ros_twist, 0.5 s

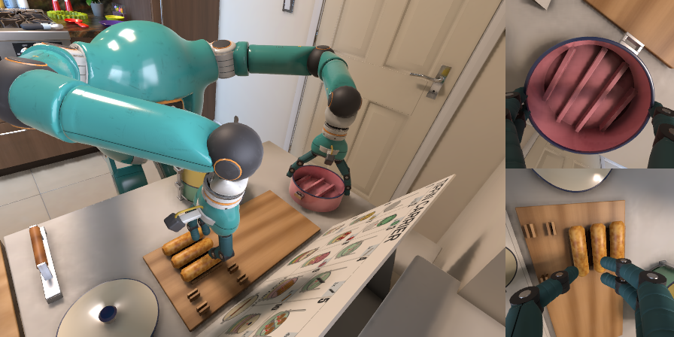R 591 -142 881, -24 1 -97, -97 1 24, 27, tips 0 -23 145, 12 22 147, -12 21 146. L 569 237 849, 0 0 -100, -85 -53 0, 126, tips 0 81 142, 12 -81 142, -12 -81 142. Camera 862 -325 1283, -58 58 -57, 64 76 12

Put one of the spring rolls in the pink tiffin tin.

right_twist: {linear: {x: 0.024, y: -0.019, z: -0.011}, angular: {x: -0.01, y: 0.03, z: 0.06}}
right_gripper: {position: 0.027}
right_thumb: {thumb_x: 0.000, thumb_y: 0.000, thumb_z: 0.000}
right_index: {index_x: 0.000, index_y: 0.000, index_z: 0.000}
right_middle: {middle_x: 0.000, middle_y: 0.000, middle_z: 0.000}
left_twist: {linear: {x: -0.022, y: -0.046, z: 0.116}, angular: {x: 0.00, y: 0.00, z: -0.02}}
left_gripper: {position: 0.126}
left_thumb: {thumb_x: 0.000, thumb_y: 0.000, thumb_z: 0.000}
left_index: {index_x: 0.000, index_y: 0.000, index_z: 0.000}
left_middle: {middle_x: 0.000, middle_y: 0.000, middle_z: 0.000}
